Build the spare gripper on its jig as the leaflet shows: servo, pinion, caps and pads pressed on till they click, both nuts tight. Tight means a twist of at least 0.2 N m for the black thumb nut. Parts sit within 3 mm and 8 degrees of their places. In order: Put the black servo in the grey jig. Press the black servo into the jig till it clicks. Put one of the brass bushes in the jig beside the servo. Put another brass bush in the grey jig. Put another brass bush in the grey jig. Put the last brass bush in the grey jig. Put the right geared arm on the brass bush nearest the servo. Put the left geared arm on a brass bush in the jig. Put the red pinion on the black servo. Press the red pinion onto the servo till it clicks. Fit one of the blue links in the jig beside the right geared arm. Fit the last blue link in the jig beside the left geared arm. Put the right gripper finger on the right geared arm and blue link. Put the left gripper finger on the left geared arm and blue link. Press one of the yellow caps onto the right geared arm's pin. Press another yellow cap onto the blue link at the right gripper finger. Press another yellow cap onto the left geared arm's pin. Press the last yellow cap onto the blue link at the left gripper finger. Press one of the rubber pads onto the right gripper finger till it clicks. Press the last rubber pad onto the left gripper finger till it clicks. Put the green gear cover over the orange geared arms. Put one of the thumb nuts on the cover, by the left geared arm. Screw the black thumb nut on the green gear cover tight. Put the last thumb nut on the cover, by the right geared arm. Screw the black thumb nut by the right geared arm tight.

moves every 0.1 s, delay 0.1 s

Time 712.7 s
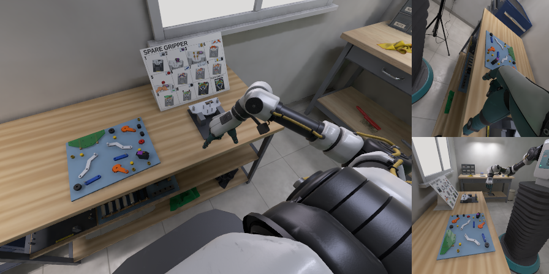C553 R509632343500600500402500481072t515488623i515605624m507544575r490540566l479539560e591588297 E469553

B515497587
B515497588
B515497586
B515497584
B514497581
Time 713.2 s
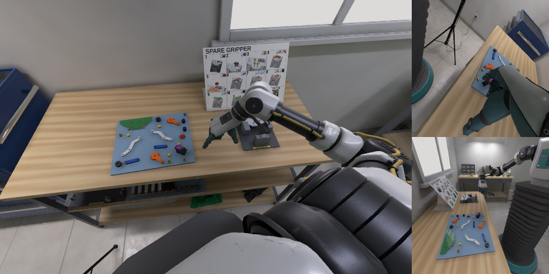C553 R509632343500600500402500481072t515488623i515605624m507544575r490540566l479539560e593588293 E469553

B513498577
B512498571
B512498566
B510497559
B509498552
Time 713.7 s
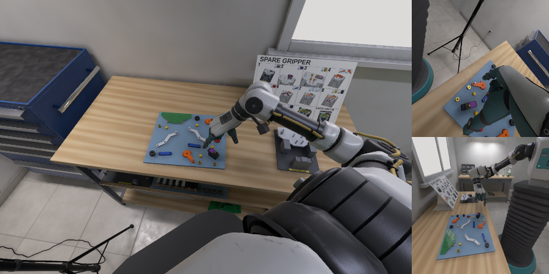C553 R509632343500600500402500481072t515488623i515605624m507544575r490540566l479539560e593588294 E469553

B507498544
B506499536
B505499528
B503499519
B502499510
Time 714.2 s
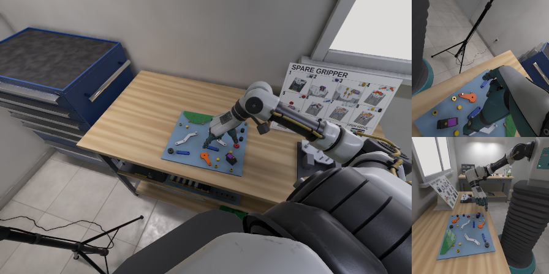C553 R509632343500600500402500481072t515488623i515605624m507544575r490540566l479539560e591588297 E469553

hold
hold
hold
hold
hold
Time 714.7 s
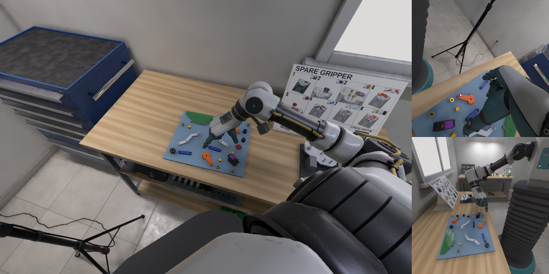C553 R509632343500600500402500481072t515488623i515605624m507544575r490540566l479539560e591588297 E469553

hold
R501501500500498500500t500505502i500490502
R503503499500496500500t500512502i500483502
R505505499500494500500i500484501
R506506499500493500500t500512500i500489500
R506506499500492500500t500509500i500489500
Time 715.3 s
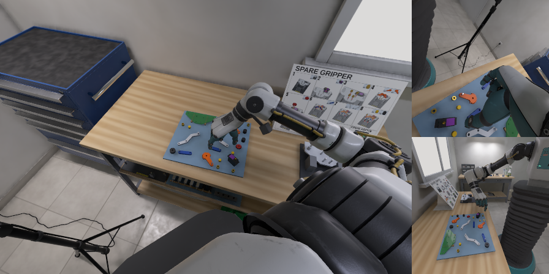C553 R511634343500600500403500475052t515499625i515588626m507544575r490540566l479539560e591587297 E469553

R507507499500492500500t500509499i500488500
R506507499500492500500t500510500i500489500
R507507499500492499500t500510500i500495500
R506506499500493500500t500510500i500495500
R507507499500493500500t500509500i500497500
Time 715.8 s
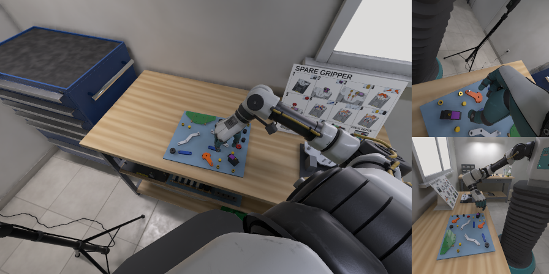C553 R515639343500600500408500461028t515516625i515574626m507544574r490540566l479539560e590590297 E469553

R507508499500493500500t500505499i501490498m500500499l500500499
R506508499500493500500t500503500i500499500m499500500l500499500
R506507499500493499500t500507499i500493499m500500499r500500499l500500499
R506507499500493499500t499501500i499504501m500500501r499500500l501500500
R506508499500493500500
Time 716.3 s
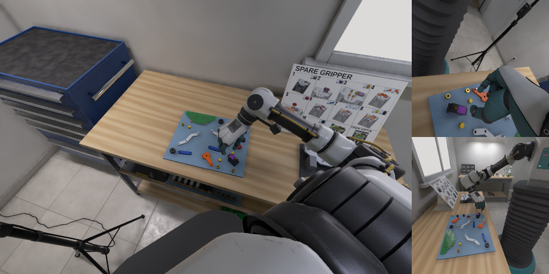C553 R519643342500600500413500451016t515524624i515567625m506544574r490540566l479539559e588592296 E469553

R506508500500493500500t500498500m500500501r500500501l500500501
R505508500500494500500
R505508499500494499500
R506508499500494499500
R505507499500494500500
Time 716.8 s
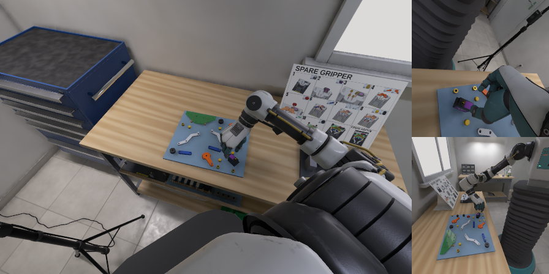C553 R522648342500600500419500441019t515523624i515571626m506544575r490540566l479539560e586596295 E469553

R505506499500495500500
R504505499500495500500
hold
hold
hold
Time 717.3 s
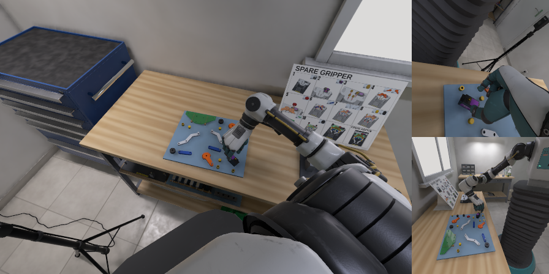C553 R524650342500600499423499436019t515523624i515571626m506544575r490540566l479539560e584599295 E469553

hold
R499507500501500499500
R499515501501499499500
R499517500
R499511500
R499506500
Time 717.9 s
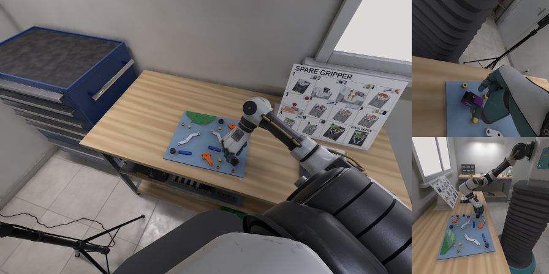C553 R524656342501600500424501435020t515523624i515571626m506544575r490540566l479539560e580604293 E469553

R499504500t500504501i500494500
R500502499
R500501499t500505500i500493500
Rt500506500i501493500
Rt500506500i501493500
